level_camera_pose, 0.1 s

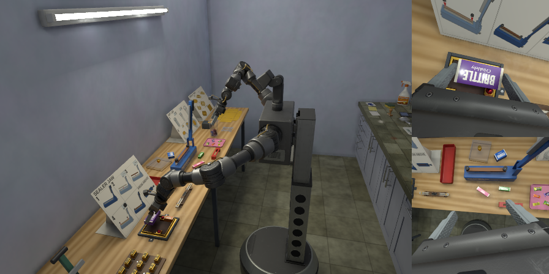R 3 710 1835, -48 88 1, 2 0 100, 110. L -356 1002 1231, -48 86 15, 29 0 96, 101. Base. Camera 1076, -3 41 91, 100 6 0
R501677709452588501502500600110 L411750558452586515529500596101 B500500500

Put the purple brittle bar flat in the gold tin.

L411751558451586515529500596092
